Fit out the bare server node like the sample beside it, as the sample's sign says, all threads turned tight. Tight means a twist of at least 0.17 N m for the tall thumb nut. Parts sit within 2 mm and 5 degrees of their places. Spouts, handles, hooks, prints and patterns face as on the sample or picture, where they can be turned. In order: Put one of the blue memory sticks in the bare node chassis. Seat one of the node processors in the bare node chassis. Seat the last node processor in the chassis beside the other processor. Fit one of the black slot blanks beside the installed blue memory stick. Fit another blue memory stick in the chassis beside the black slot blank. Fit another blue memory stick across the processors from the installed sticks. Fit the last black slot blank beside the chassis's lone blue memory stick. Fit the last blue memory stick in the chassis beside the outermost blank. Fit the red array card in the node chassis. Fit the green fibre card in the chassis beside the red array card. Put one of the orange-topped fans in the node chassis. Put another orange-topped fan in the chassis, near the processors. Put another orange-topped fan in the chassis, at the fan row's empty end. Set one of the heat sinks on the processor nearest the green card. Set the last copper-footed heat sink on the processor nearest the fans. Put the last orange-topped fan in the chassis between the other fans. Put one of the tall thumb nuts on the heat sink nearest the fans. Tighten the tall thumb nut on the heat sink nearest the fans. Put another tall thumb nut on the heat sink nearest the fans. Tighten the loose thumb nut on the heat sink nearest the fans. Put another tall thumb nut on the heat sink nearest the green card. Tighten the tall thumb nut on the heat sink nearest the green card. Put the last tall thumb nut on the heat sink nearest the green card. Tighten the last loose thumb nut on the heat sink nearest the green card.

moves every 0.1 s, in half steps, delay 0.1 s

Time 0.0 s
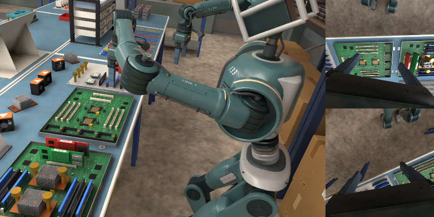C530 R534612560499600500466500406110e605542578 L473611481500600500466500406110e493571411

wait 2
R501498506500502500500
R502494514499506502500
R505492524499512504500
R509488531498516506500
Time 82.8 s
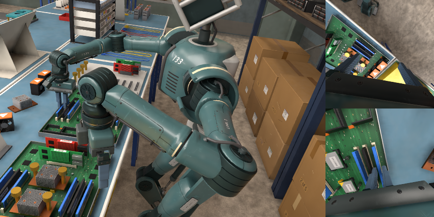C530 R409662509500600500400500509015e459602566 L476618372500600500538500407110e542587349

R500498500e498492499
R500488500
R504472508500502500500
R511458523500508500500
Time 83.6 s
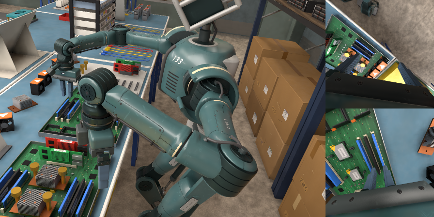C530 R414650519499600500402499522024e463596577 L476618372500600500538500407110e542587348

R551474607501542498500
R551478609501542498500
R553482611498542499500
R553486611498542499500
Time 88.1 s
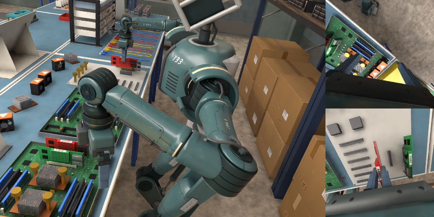C530 R461642615499600503508497600011e538589617 L476618372500600500538500407110e542587349

R470480392
R470488389498500499500
R471496387
R471500390497502500500
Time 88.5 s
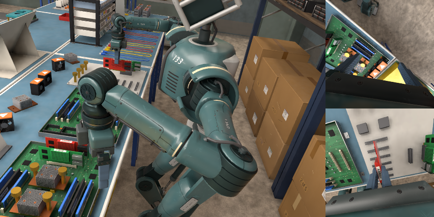C530 R454638587500600502509498600011e523590617 L476618372500600500538500407110e542587349

R471508390
R471514390497500500500
R472524396
R476534408498500499500
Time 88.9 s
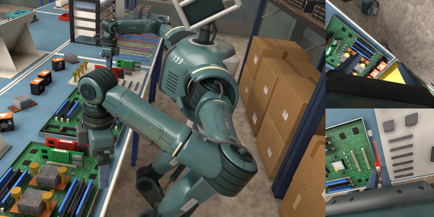C530 R448640566499600501509499600011e509591614 L476618372500600500538500407110e542587348

R482542430
R489546455e461508482
R495536479
R498524493
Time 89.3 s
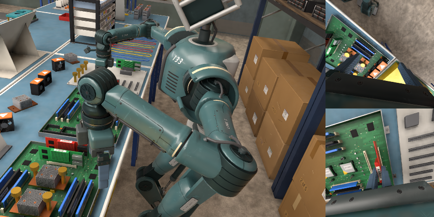C530 R445650553500600501509499600011e496594609 L475618372500600500538500407110e542587349

R500512500
hold
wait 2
R499502502
R500506503
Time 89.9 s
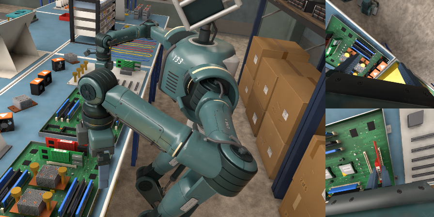C530 R445652552500600500509500600011e495594608 L476618372500600500538500407110e542587348

R500510503
R500510500
R500510500
R500512500
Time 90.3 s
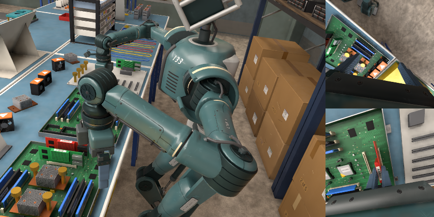C530 R445654553500600500509500600011e495595609 L476618372500600500538500407110e542587348

R500512500
R500512500
hold
hold
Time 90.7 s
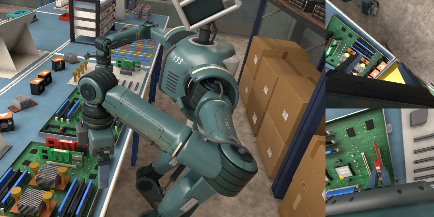C530 R445656553500600501509499600011e495596608 L476618372500600500538500407110e542587348

hold
R500512500
R500520500
R502526501
R502532501
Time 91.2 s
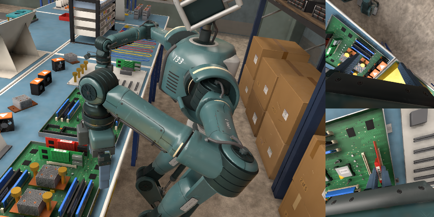C530 R445656553499600501509499600011e495596608 L476618372500600500538500407110e542587349

R499532502
R499534502
R499536502501500498500
R499534502
R499526502
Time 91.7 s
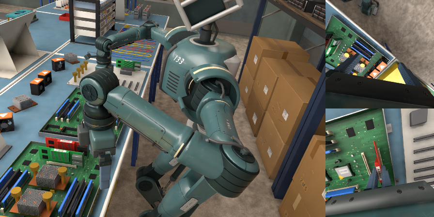C530 R445656553499600501509499600011e495596608 L476618372500600500538500407110e542587349

R500516500
R500504500
R500494500
hold
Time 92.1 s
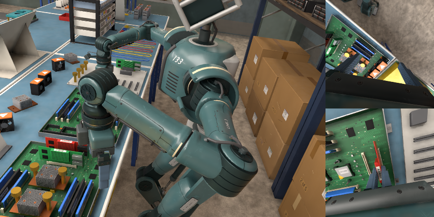C530 R445656553499600501509499600011e495596608 L476618372500600500538500407110e542587348

R500492500
hold
hold
R500494500500498497511
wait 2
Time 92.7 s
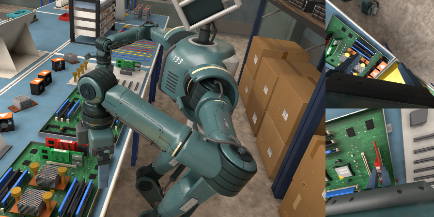C530 R445656553499600501509499600012e496596608 L475618372500600500538500407110e542587349

R500500500
R500496500
R500486500
R502470501
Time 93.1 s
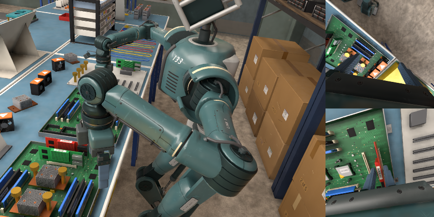C530 R445654553500600501508499600022e495595608 L475618372500600500538500407110e542587349

R502452507
R507442528500502500504
R512442561
R520450589500500500500
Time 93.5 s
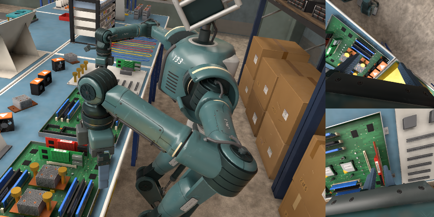C530 R446644557500600501509499600022e501592611 L475618372500600500538500407110e542587348

R525462605
R527474612
R528484614
R527490616
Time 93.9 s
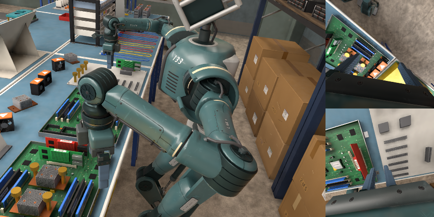C530 R450636577500600500509500600026e515590616 L476618372500600500538500407110e542587349

R527494616502500501500e569498508
R527498616e558502505
R527502616e550504502
R527508616500500500500
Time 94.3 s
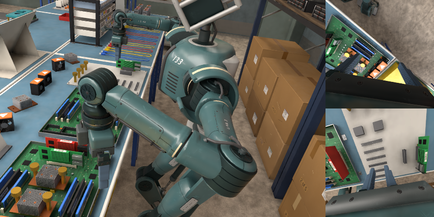C530 R457635606500600500509500600026e533590617 L476618372500600500538500407110e542587349

R527516616
R527524612
R525530605
R520538589
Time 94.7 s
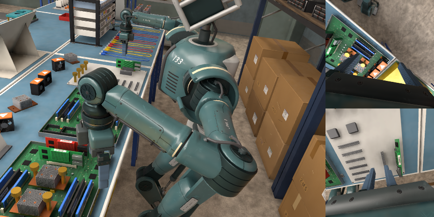C530 R463638628500600499509501600026e537589617 L476618372500600500538500407110e542587349

R514544565
R508542536e496506502
R504532515e500506500
R500518503e502506501
